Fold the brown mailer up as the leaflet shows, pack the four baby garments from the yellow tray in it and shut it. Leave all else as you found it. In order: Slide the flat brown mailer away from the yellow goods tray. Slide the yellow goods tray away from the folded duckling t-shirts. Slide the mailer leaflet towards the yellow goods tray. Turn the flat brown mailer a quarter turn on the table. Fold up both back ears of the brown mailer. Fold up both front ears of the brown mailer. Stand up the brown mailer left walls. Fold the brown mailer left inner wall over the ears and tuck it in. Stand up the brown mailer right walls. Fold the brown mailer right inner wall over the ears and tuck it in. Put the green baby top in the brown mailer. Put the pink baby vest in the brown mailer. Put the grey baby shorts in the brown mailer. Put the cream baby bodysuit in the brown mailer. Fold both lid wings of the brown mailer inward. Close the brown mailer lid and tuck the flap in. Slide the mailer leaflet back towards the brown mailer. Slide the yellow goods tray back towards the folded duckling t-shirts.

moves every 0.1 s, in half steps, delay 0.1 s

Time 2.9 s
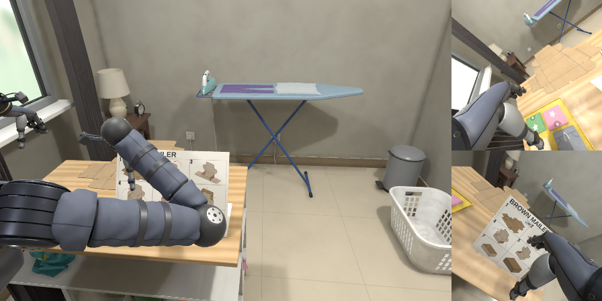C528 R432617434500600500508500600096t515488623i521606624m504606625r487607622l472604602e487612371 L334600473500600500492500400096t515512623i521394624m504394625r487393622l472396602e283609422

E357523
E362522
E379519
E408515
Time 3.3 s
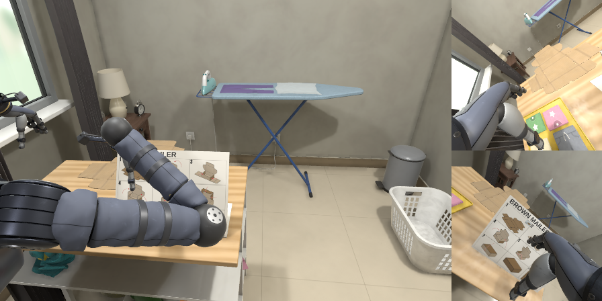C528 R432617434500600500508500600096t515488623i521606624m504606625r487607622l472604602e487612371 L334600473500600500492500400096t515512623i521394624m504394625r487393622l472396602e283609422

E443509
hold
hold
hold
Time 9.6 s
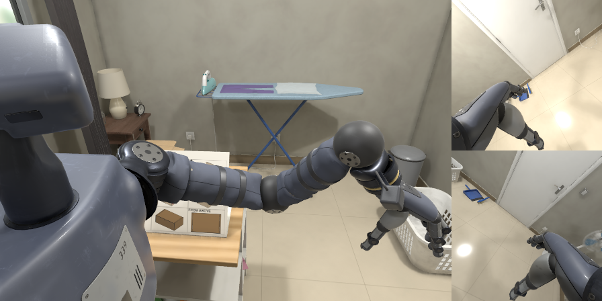C528 R541617242500600500599500487096t515488623i521606624m504606625r487607622l472604602e475612190 L585599338500600500401500513096t515512623i521394624m504394625r487393622l472396602e537609391

B566500500
B562500499
B558500499
B553500500
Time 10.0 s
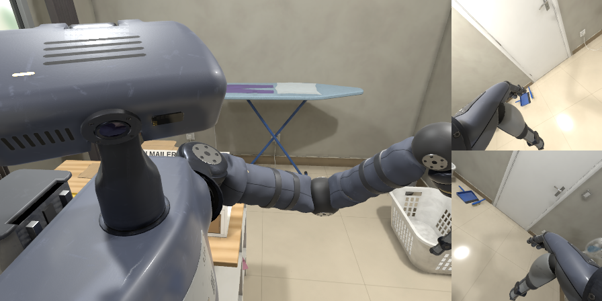C528 R568617238500600500599500487096t515488623i521606624m504606625r487607622l472604602e502612187 L613600334500600500401500513096t515512623i521394624m504394625r487393622l472396602e564609388

B547500500
B540500500
B533500500
B525500500
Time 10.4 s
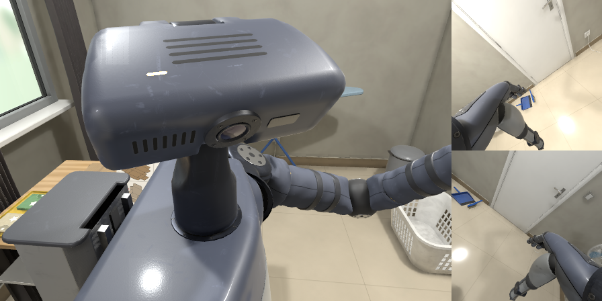C528 R587617236500600500599500487096t515488623i521606624m504606625r487607622l472604602e520612184 L631600331500600500401500513096t515512623i521394624m504394625r487393622l472396602e583609385

B517500500
B509500500
B504500501
B505500505
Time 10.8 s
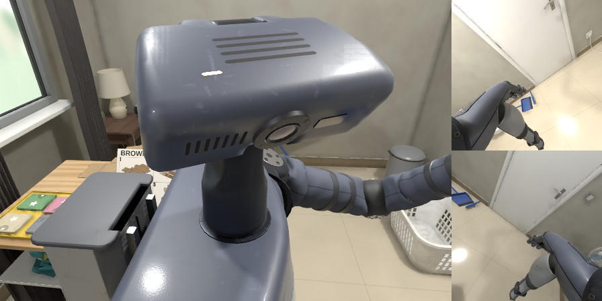C528 R591617235500600500599500487096t515488623i521606624m504606625r487607622l472604602e525612184 L636600331500600500401500513096t515512623i521394624m504394625r487393622l472396602e588609385

B510500512
B516500520
B522500527
R506502502 B527501532
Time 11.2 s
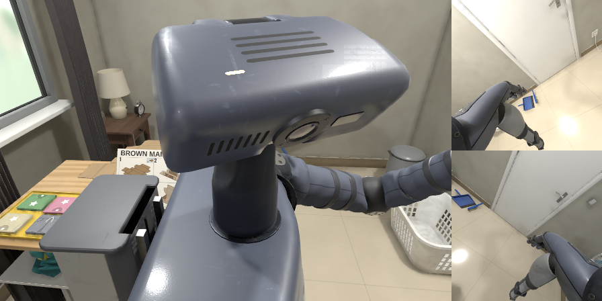C528 R599617239500600500600500491096t515488623i521606624m504606625r487607622l472604602e533612184 L639599336500600500400500509096t515512623i521394624m504394625r487393622l472396602e589609387

L501502503 B532501538
B537501543
L501500503 B542502549
R504500502 B546502555
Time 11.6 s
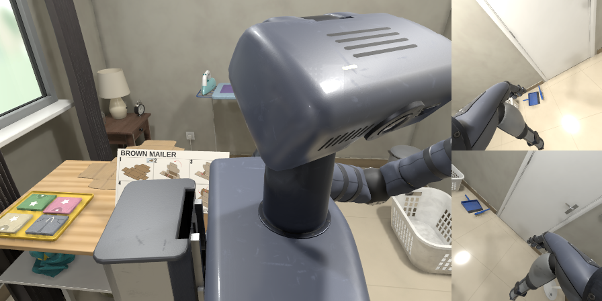C528 R626617254500600500600500506096t515488623i521606624m504606625r487607622l472604602e571612192 L651599356500600500400500494096t515512623i521394624m504394625r487393622l472396602e595609401

B550503559
B554503563
R500500503 B558504567
B561504570
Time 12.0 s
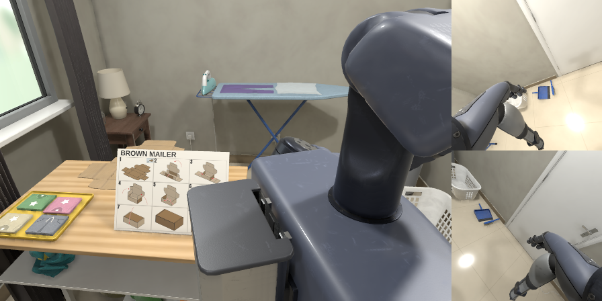C528 R654617277500600500598500522096t515488623i521606624m504606625r487607622l472604602e604612204 L662599382500600500402500478096t515512623i521394624m504394625r487393622l472396602e598609414

L502502504 B564504573
B566505576
B568505580
B570505581
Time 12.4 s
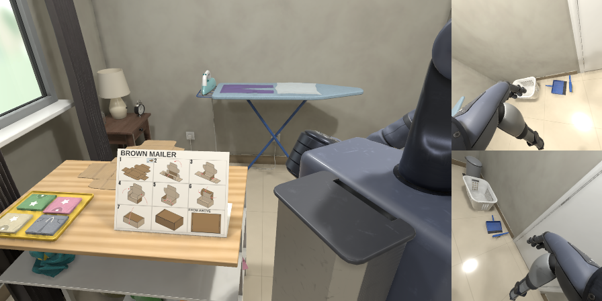C528 R690617321500600500588500547096t515488623i521606624m504606625r487607622l472604602e666612241 L670599425500600500412500453096t515512623i521394624m504394625r487393622l472396602e600609441

B571506581
R499500503 B571506583
B572506582
B572506581
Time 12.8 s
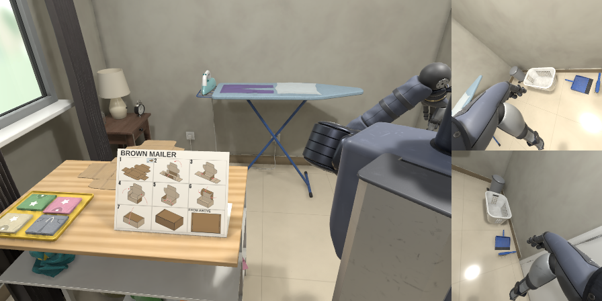C528 R710617365499600500576500565096t515488623i521606624m504606625r487607622l472604602e700612276 L668600462500600500424500435096t515512623i521394624m504394625r487393622l472396602e596609459

L496500501 B571506582
B570506580
B568506578
B566506576
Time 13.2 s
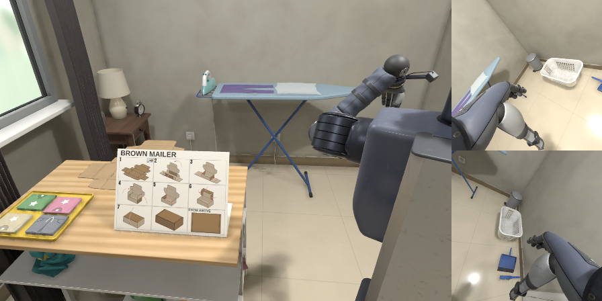C528 R721617419499600500557500582096t515488623i521606624m504606625r487607622l472604602e733612330 L655600502500600500443500418096t515512623i521394624m504394625r487393622l472396602e587609481

B564505573
B562505569
R498498498 B559505567
B555504563
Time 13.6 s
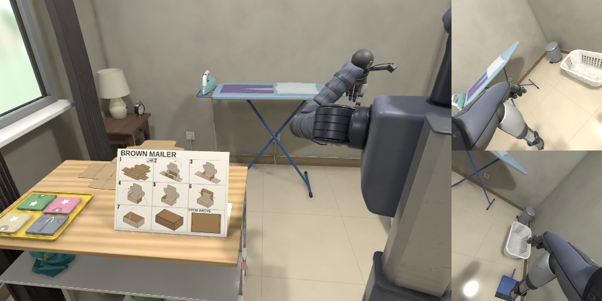C528 R718617469500600500536500593096t515488623i521606624m504606625r487607622l472604602e751612386 L636600534500600500464500407096t515512623i521394624m504394625r487393622l472396602e573609499

L498498498 B551504557
B547503552
B543503547
B539502541
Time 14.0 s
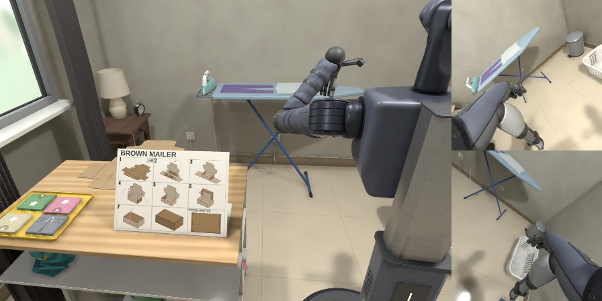C528 R708617507500600500519500598096t515488623i521606624m504606625r487607622l472604602e755612434 L615600556500600500481500402096t515512623i521394624m504394625r487393622l472396602e560609510

B534502535
R501498496 L501498498 B528502528
B523501522
B518501515
